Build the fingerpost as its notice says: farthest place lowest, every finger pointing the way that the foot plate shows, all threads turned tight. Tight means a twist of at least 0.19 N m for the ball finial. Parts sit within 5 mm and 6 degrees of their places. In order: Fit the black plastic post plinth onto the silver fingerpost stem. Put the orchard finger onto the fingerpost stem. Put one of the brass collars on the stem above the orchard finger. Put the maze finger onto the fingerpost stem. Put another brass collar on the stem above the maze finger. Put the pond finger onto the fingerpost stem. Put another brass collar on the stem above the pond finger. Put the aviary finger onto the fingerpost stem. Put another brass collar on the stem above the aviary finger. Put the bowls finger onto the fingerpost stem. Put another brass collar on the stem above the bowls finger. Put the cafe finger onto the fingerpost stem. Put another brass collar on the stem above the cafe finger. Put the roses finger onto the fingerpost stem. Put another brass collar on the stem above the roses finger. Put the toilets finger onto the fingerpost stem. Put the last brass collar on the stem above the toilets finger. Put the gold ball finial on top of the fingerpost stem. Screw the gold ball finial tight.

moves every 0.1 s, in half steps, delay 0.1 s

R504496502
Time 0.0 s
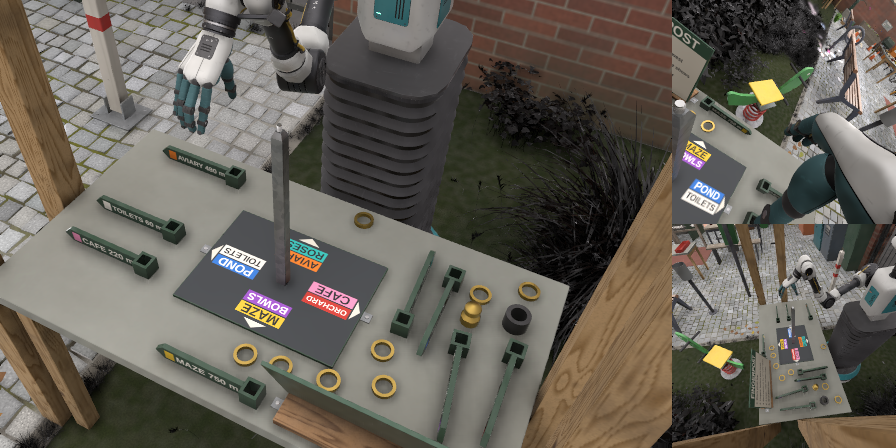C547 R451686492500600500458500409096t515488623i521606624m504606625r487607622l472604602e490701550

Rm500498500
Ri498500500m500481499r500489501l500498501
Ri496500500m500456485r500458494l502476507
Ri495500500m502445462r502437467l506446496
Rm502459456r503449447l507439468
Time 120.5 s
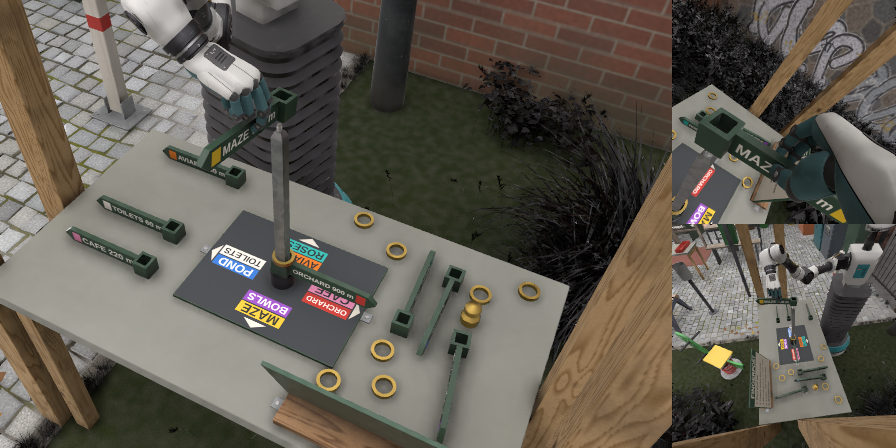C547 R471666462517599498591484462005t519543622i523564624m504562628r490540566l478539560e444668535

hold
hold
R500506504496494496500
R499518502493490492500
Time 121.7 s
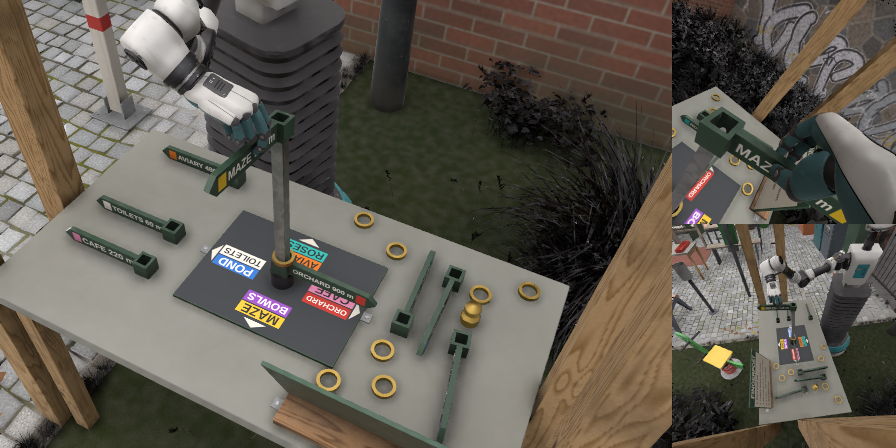C547 R471680461522597495592478469005t519543622i523564624m504562628r490540566l478539560e433681536

R499526506498500499500
R499526506497500501500
R503528508
R503530508497500501500
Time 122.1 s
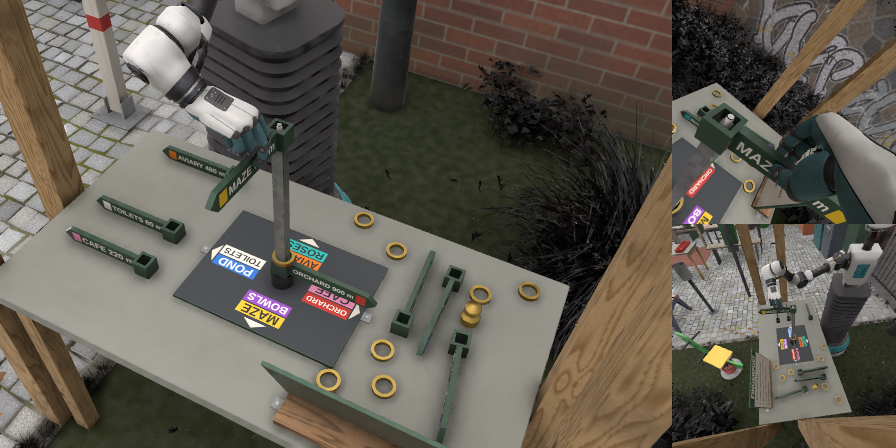C547 R470687461522597494592478469005t519543622i522565624m503562628r490540566l478539560e428685537

R504530511
R504528511497498501500
R502516510
hold
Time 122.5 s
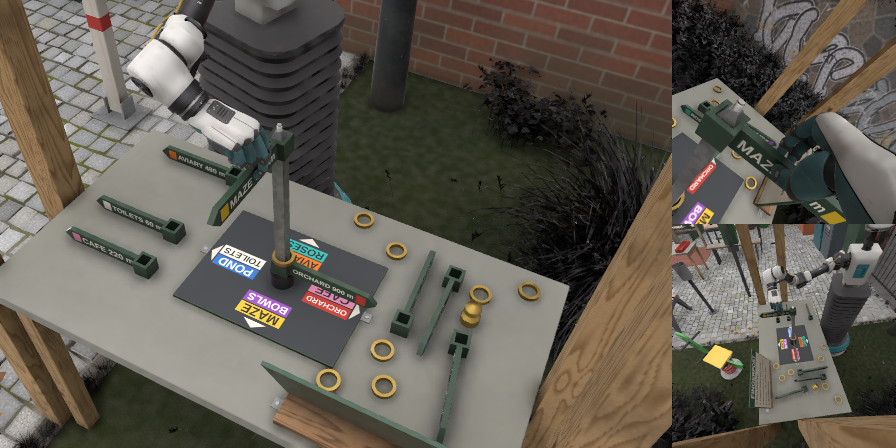C547 R470693461521597493592478469005t519543622i522565624m503562628r490540566l478539560e424689539

hold
hold
R503502508
R503512508
R504524506
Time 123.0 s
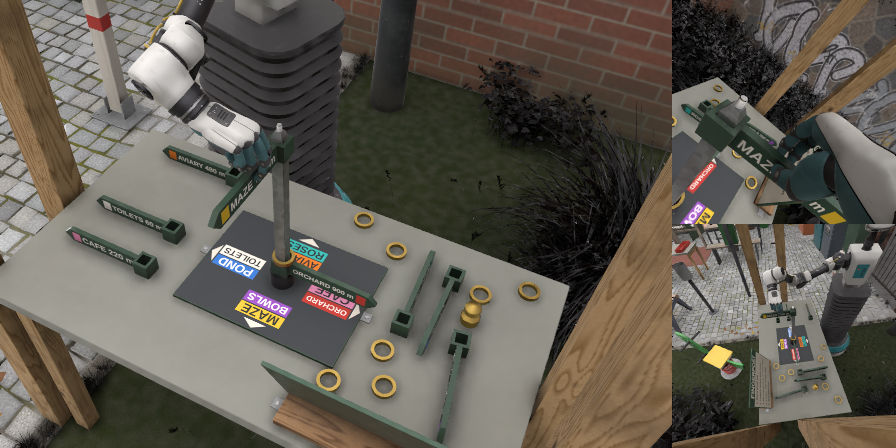C547 R470694461521597493592477469005t519543622i522565624m503562628r490540566l478539560e423689539

R504534506
R504540506
R503544508
R501544507
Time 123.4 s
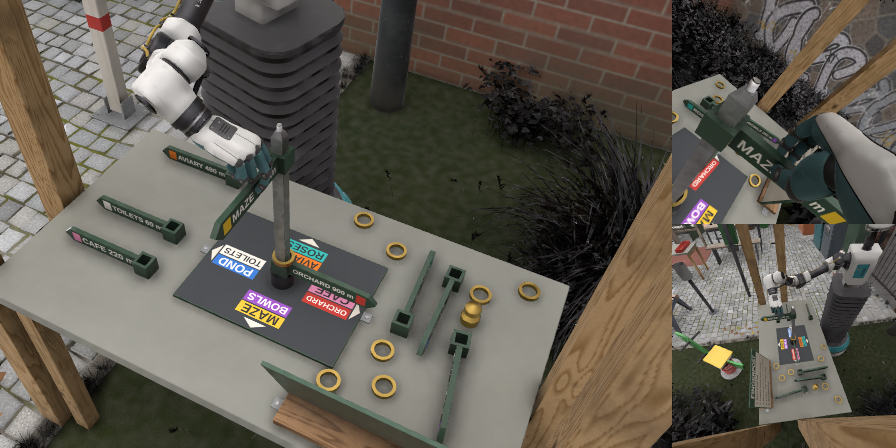C547 R470702461521597493593478469005t519543622i522565624m503562628r490540566l478539560e420692541

R501544507
R503544508
R503542508
R503544508
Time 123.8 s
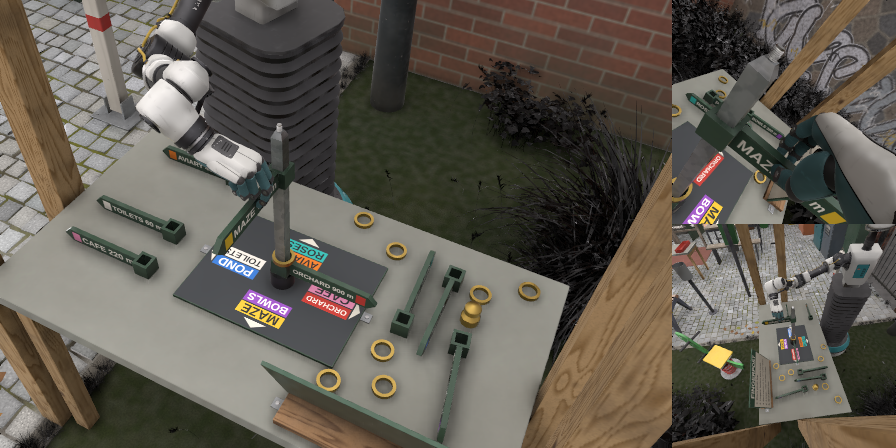C547 R470711461521597493593477470005t519543622i522565624m503562628r490540566l478539560e417694542

R503544508
R501544507
R501544507
R503544508
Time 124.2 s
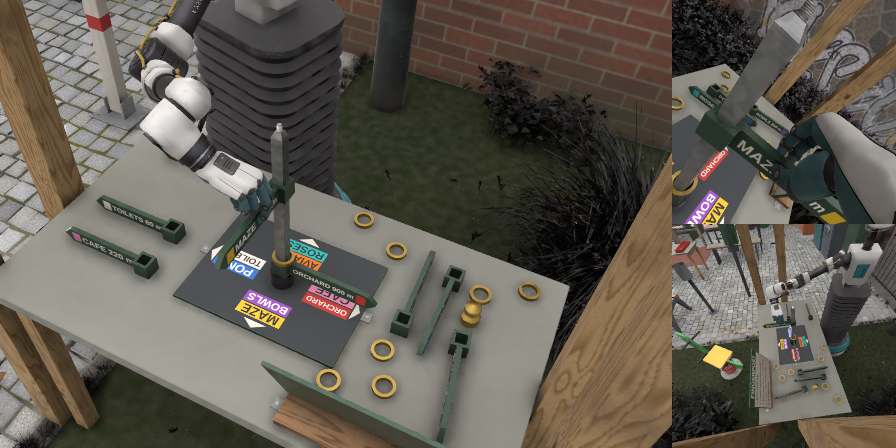C547 R470722461521597493593478469005t519543622i522565624m503562628r490540566l478539560e415698544

R503542508
R503544508
R501544507
R503546508
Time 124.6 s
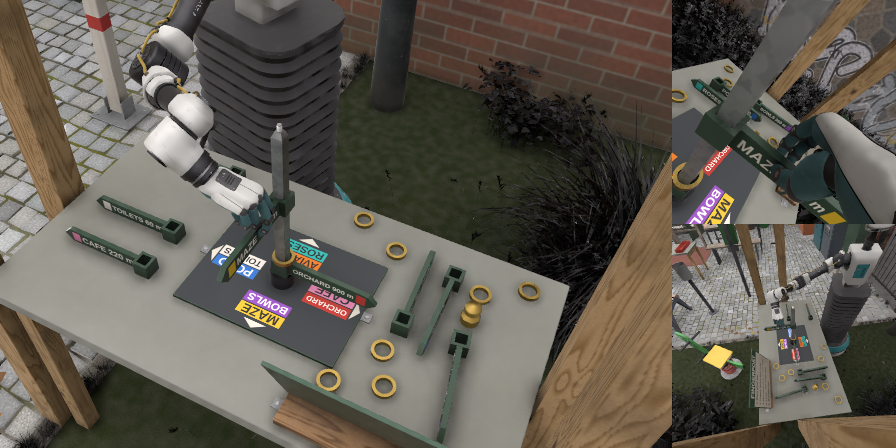C547 R470732461521597493593477469005t519543622i522565624m503562628r490540566l478539560e415701546

R504544506
R504544506
R501544507
R501544507
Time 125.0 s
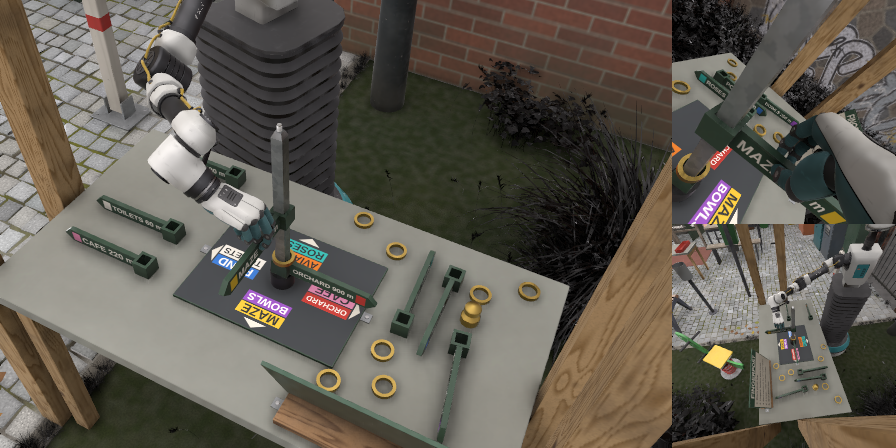C547 R470741461521597493593477470005t519543622i522565624m503562628r490540566l478539560e416705546

R501544507
R503544508
R503544508
R503544508
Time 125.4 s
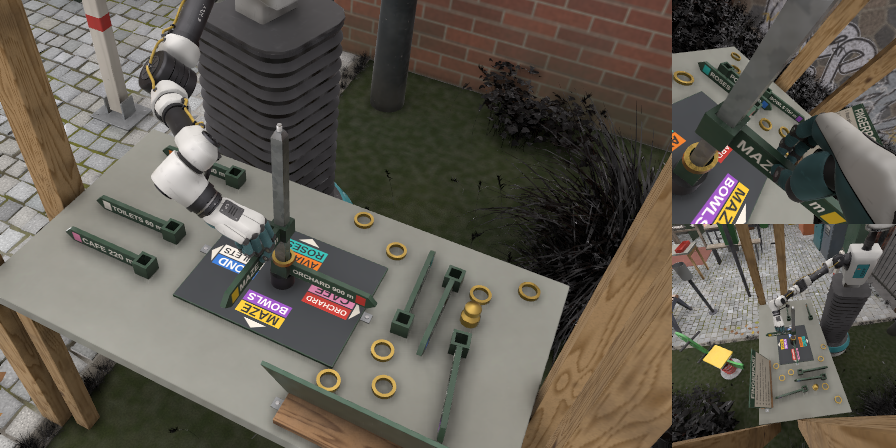C547 R470751461521597493593477470005t519543622i522565624m503562628r490540566l478539560e419708547

R504544506
R502544505503500499500
R502544505
R500540504505500498500
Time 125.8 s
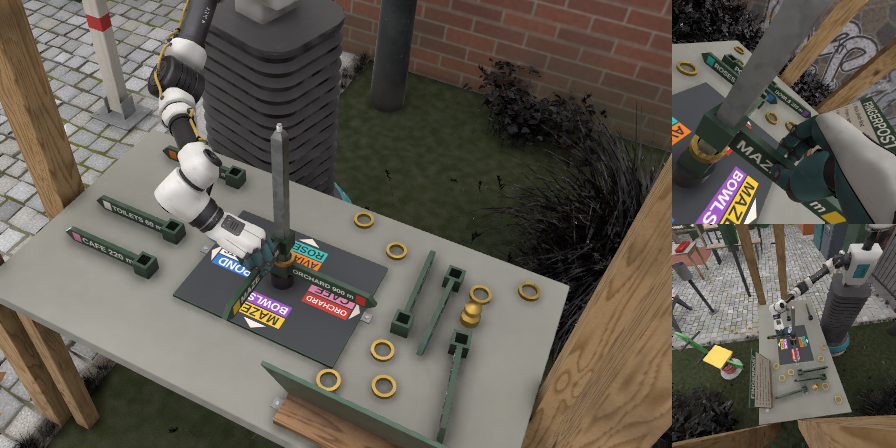C547 R470761461522597494592477469005t519543622i522565624m503562628r490540566l478539560e423710547

R502534505506498496500
R502518505
hold
hold
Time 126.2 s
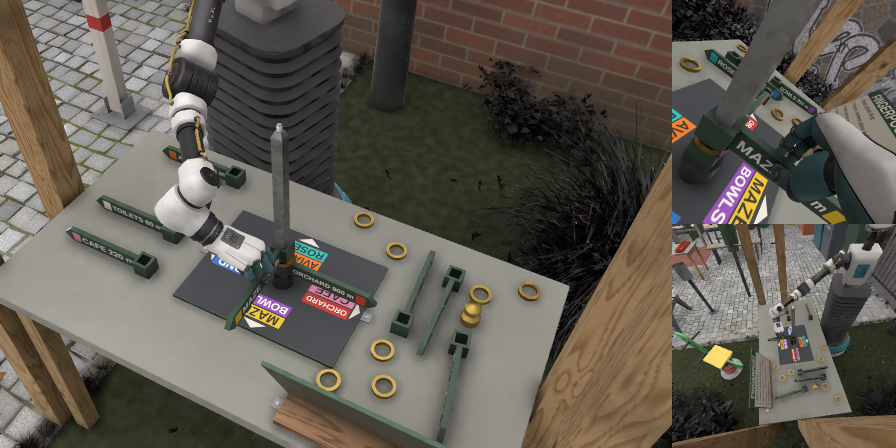C547 R470766460524597497592477469005t519543622i522565624m503562628r490540566l478539560e430709545

hold
R503496508t501513494i499492497m500495498
R503494508t500499500i500499500m500499500
Rt500498500i500502500m500502500
R500488509t500496500i500504500m500504499
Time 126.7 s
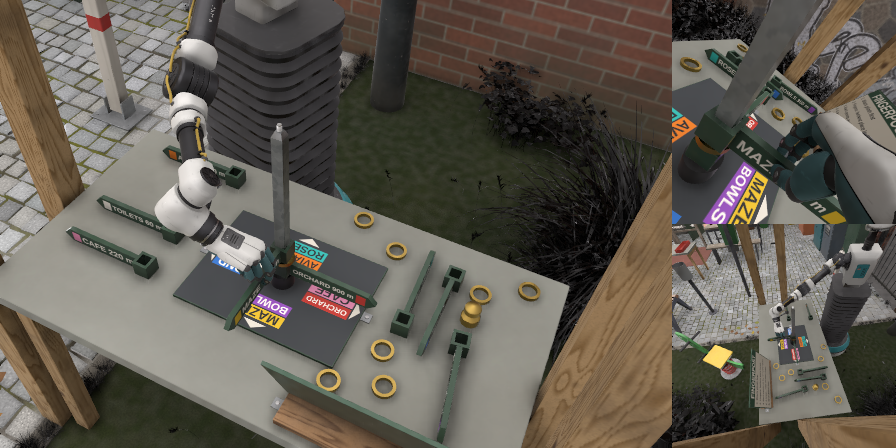C547 R470766460524597497592477469008t519541622i522566624m503562628r490540566l478539560e430709545

R497472510t499487500i500512500m500513498
R491452509t498478501i501515501m501514498
R471434508501496503500t497482502i501509501m502510499
R449422508504492502500i501500501m502503499
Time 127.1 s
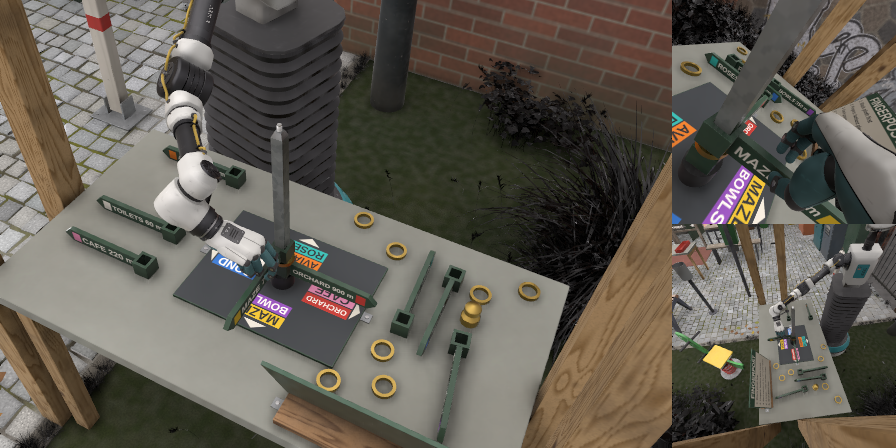C547 R470760461523597497592477469037t517525623i523579625m504575626r490540566l478539560e423708546

R424428509505486503500i501495500
R405446515506480505500t499499500m501499499
R405474533507478508500
R418496548507480508500
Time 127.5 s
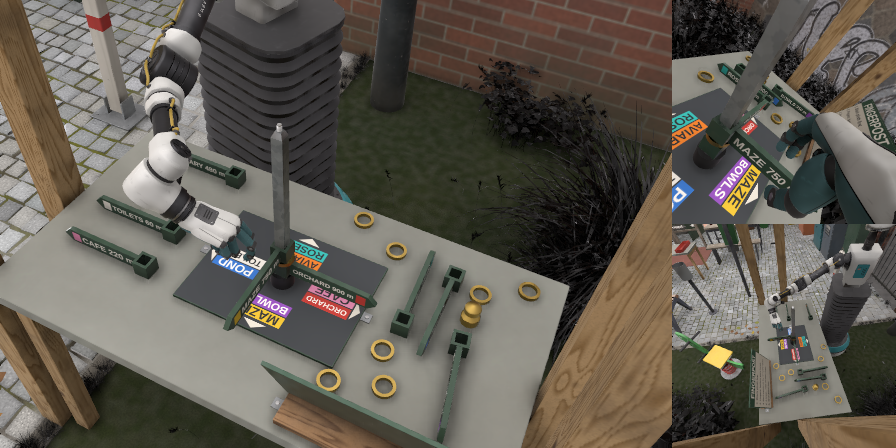C547 R453749463520598503596481479042t515519624i524575625m506576625r490540566l478539560e418699544

R452520556505486507500
R484530559504490506500
R513542563503494508500
R530548566503498508500
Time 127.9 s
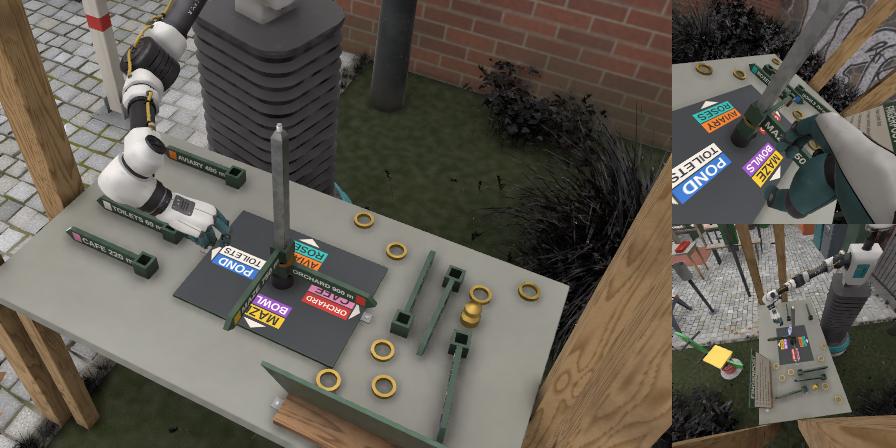C547 R445753473515599508598486488042t515519624i524575625m506576625r490540566l478539560e405699549

R539556573504502506500
R544560578502502505500
R547562584503504504500
R550562588503504504500
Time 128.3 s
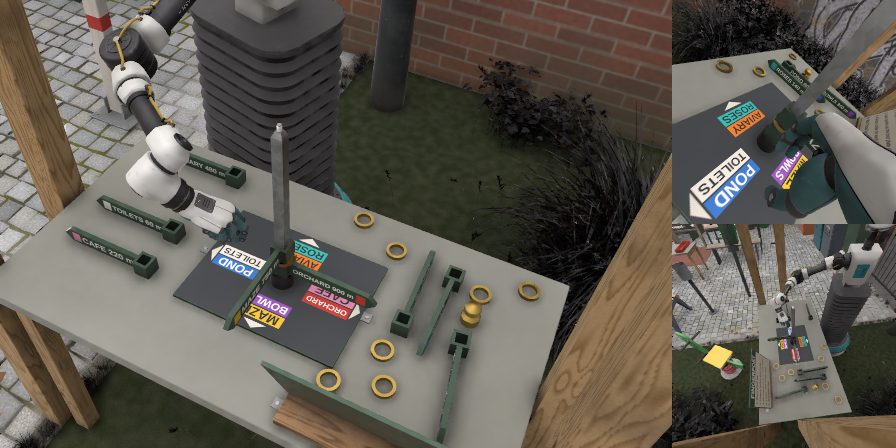C547 R452764486510599509599491487042t515519624i524575625m506576625r490540566l478539560e396698554

R549558589501506503500
R548554591501506503500
R544548596502506501500
R540542598500508500500
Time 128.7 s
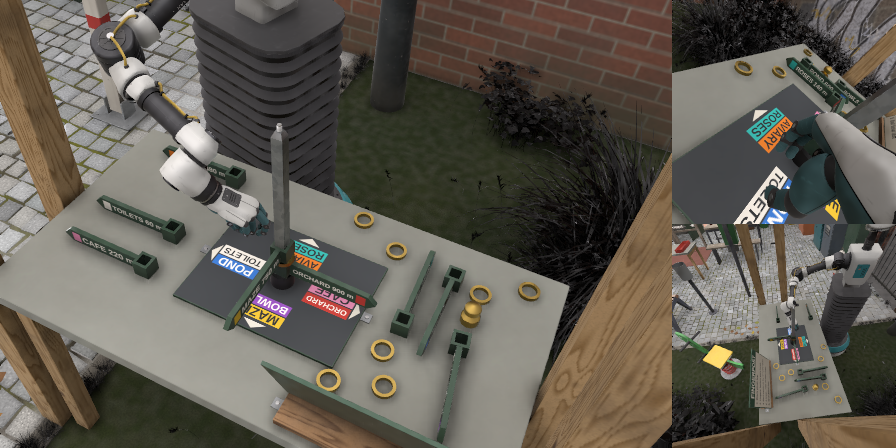C547 R463778506508599511598494483042t515519624i524575625m506576625r490540566l478539560e389699561

R537534597500510500500
R535524591501512498500
R538510577503514499500
R544496560503516499500
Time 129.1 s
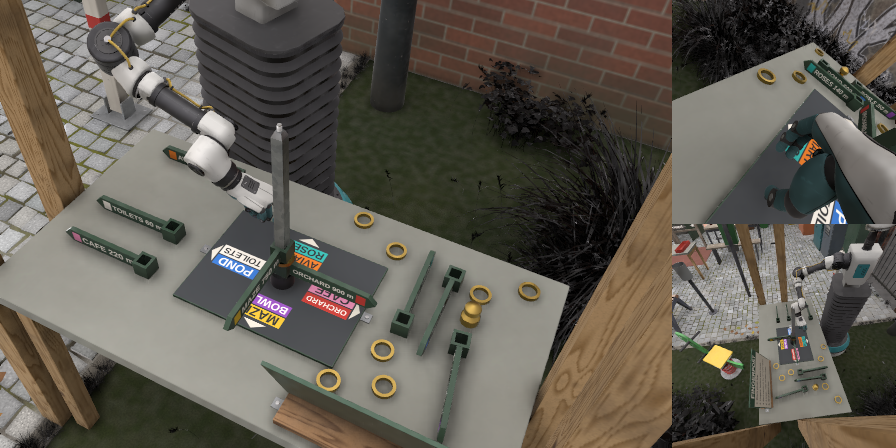C547 R470785524509599511597494476042t515519624i524575625m506576625r490540566l478539560e384705568

R556480539503522499500
R572464513504530500500
R585452491506536501500
R591444470506538501500
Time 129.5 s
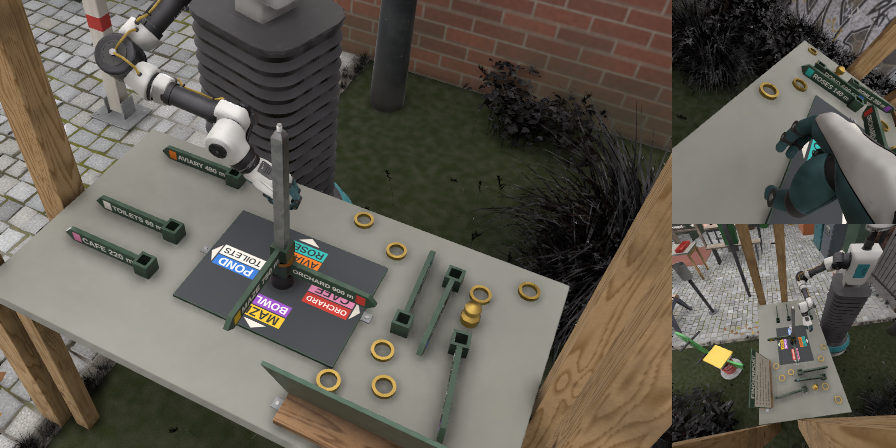C547 R482780530511599512591494459042t515519624i524575625m506576625r490540566l478539560e391723578

R589440455506538501500
R583440445506534501500
R580444444506532501500
R569452447505526503500
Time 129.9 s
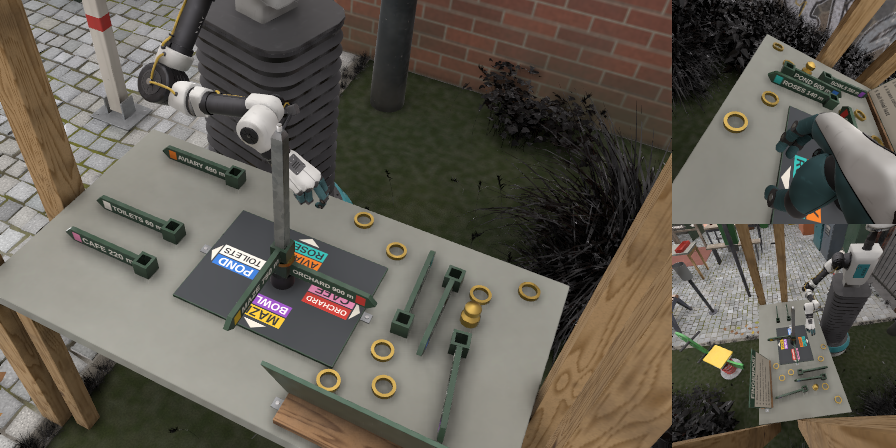C547 R500769521514598513578497437042t515519624i524575625m506576625r490540566l478539560e416739579

R558460455504522502500
R541468467502516501500
R523478480500510500500
R511488492
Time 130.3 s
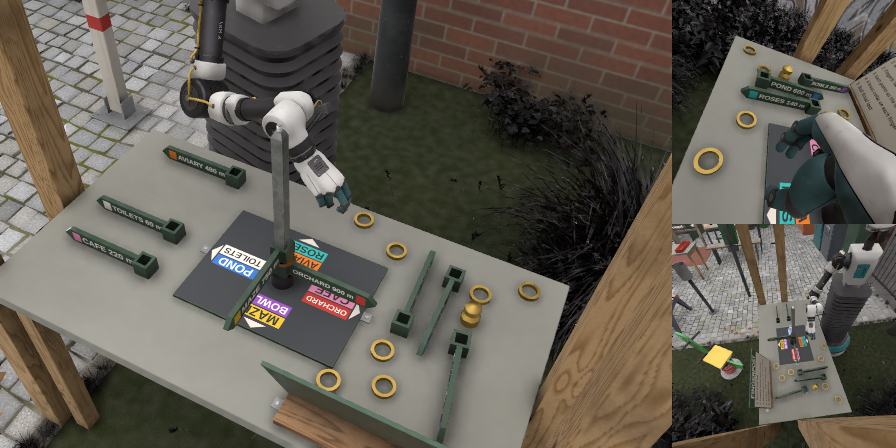C547 R510762512516598514568500427042t515519624i524575625m506576625r490540566l478539560e433742576

R503494499500502500500
hold
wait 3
R500496500
R499496497
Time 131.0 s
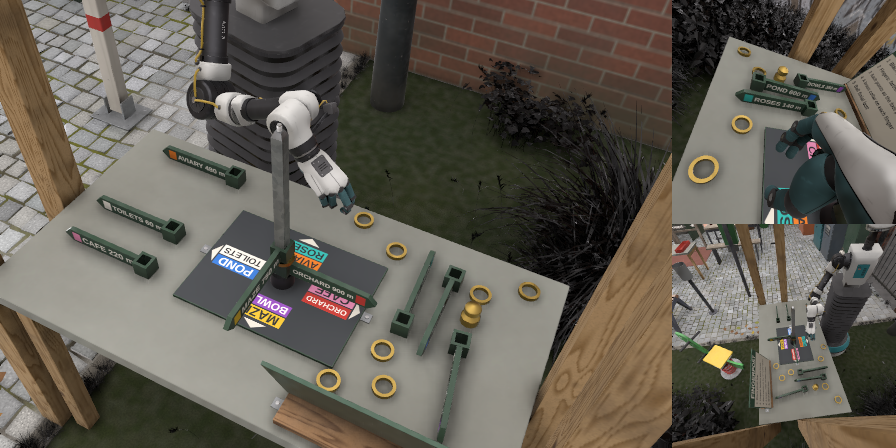C547 R511761512516598514567500426042t515519624i524575625m506576625r490540566l478539560e434742576

hold
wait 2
Ri500501500
Rt500496501i499506501m500494498
Rt499486502i496516502m499482487
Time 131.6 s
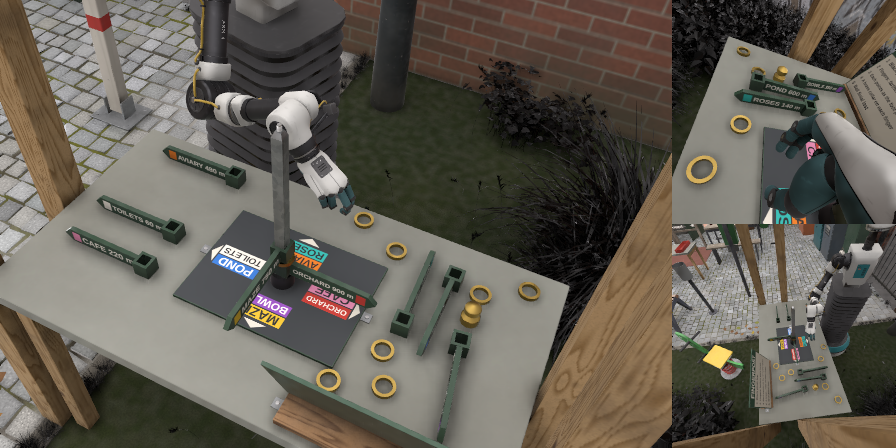C547 R511761511516598514567500426042t515519624i524576625m506575625r490540566l478539560e434742576

Rt500477501i495521501m499471468
Rt501476498i493523497m500475459
Rt501483497m501487465
Rm501497484
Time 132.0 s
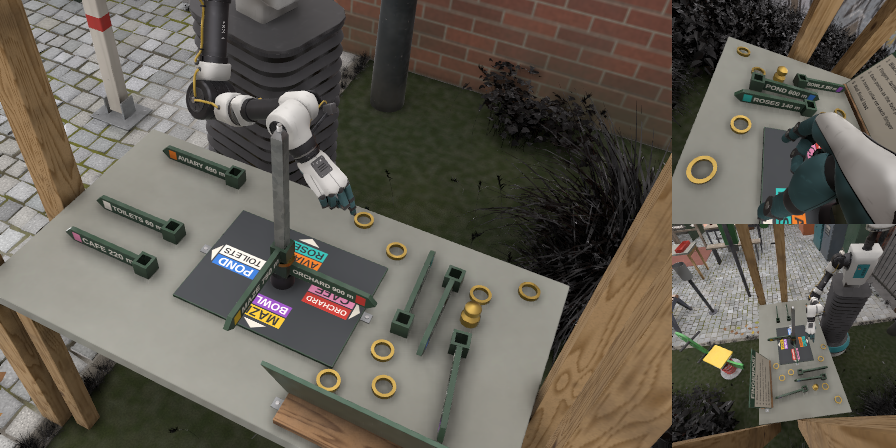C547 R511761511516598514567500426064t515494625i518601626m505544587r490540566l478539560e434742576

Rm501499494
Rm500500497
Ri499503499
B502501499
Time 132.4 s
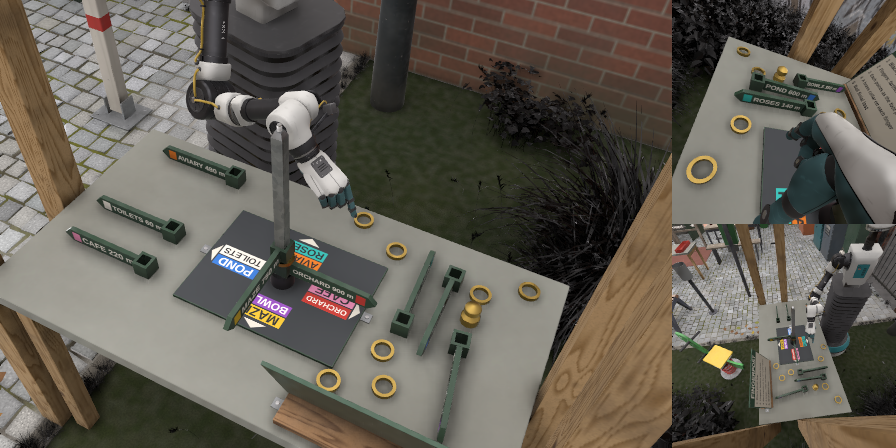C547 R511761511516598514567500426070t515488623i516603625m506543575r490540566l478539560e434742576

B506503497
B511505495
B516507493
B521509492
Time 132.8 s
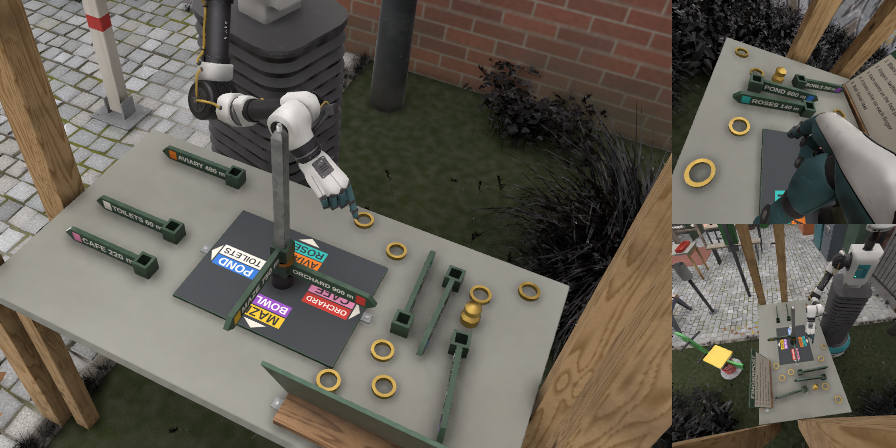C547 R513761509516598514566500425071t515488623i515605624m506543575r490540566l478539560e437742575

B525511490
B528512488
B531513486
B535515485
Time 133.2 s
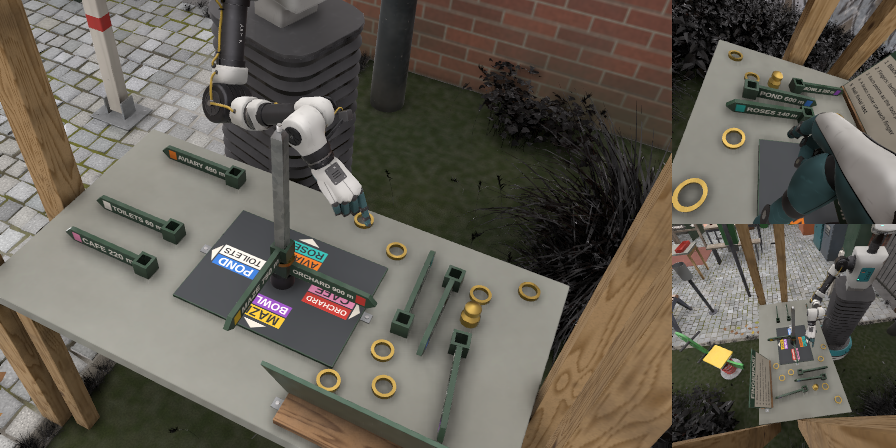C547 R520761504517598514564500423071t515488623i515605624m506543575r490540566l478539560e447742572

B539517483
B542518482
B545519481
B548520480
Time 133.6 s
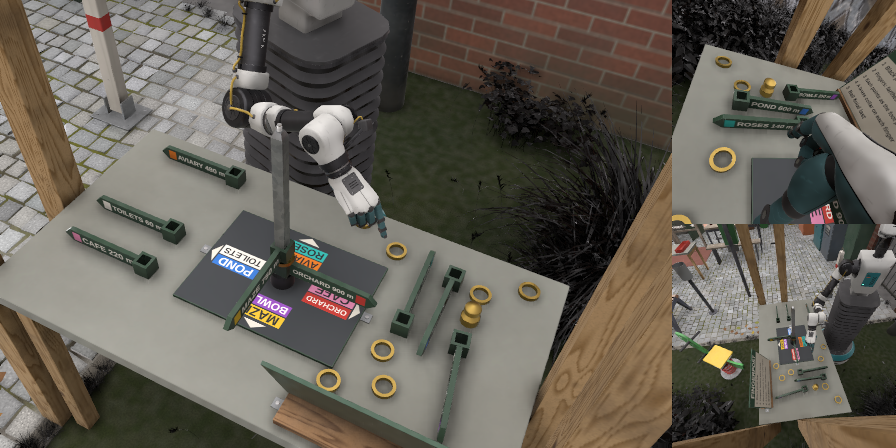C547 R531761495517598513559500420071t515488623i515605624m506543575r490540566l478539560e461742567

B550521479
B551522478
B552522478
B553522478
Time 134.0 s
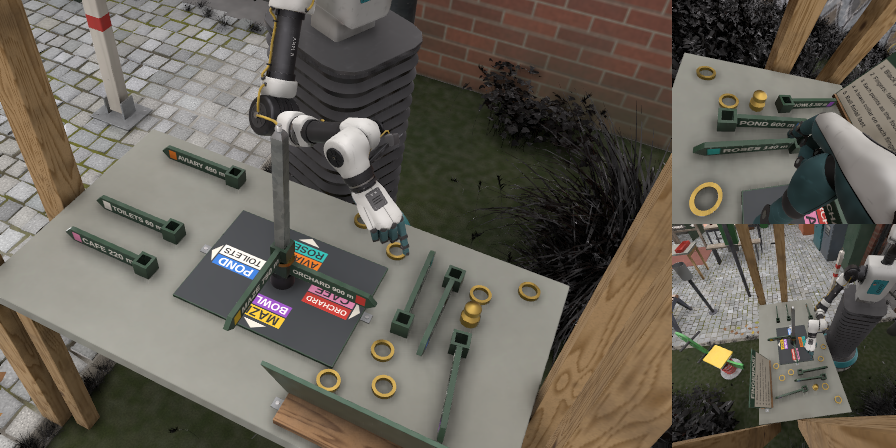C547 R543761483518598512554500416071t515488623i515605624m506543575r490540566l478539560e478742560

B554522477
B555523476
B555523477
B554523477
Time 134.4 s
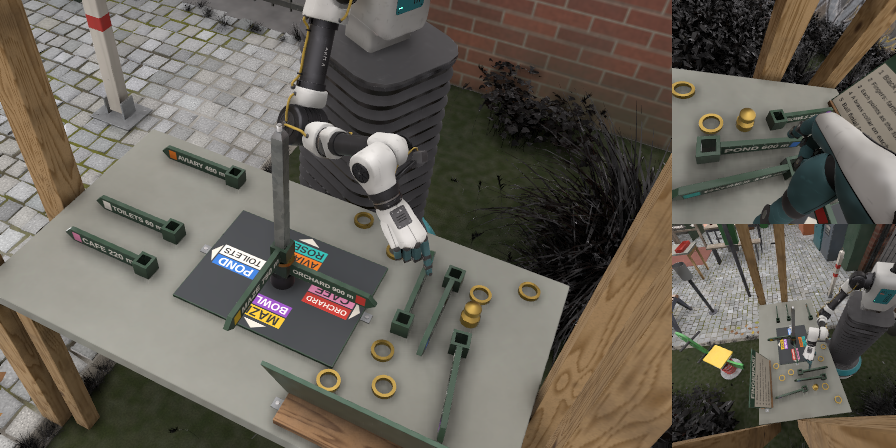C547 R554761470519598510548500412071t515488623i515605624m506543575r490540566l478539560e495742551

B554522477
B553522478
B551522479
B548521479
